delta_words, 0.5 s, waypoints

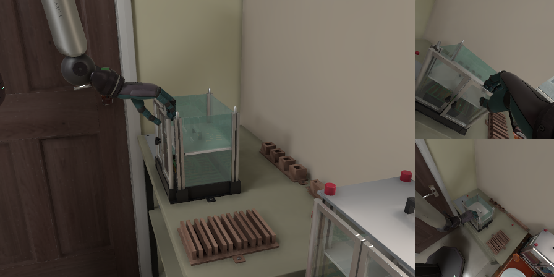R -132 286 907, 36 92 14, 87 -38 31, 20, tips 14 42 123, 21 77 125, 4 77 125, -12 77 122, -28 89 109. Base. Camera 506, 0 35 94, 100 1 0

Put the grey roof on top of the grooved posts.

R right 1 up 24 away 1 open 8t501492500i500497500m500498500r500494500l500484500 B500500500
